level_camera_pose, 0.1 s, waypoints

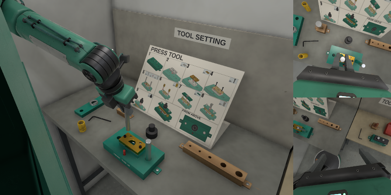R 284 255 121, 7 91 42, 99 0 -15, 110. L -65 382 489, 23 92 32, 82 0 -57, 15. Base. Camera 555, 0 56 83, 100 0 0
R571564280507591542599500485110 L484596372523592532582500443015 B500500500

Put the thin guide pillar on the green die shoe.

L475603375521592533584501446000
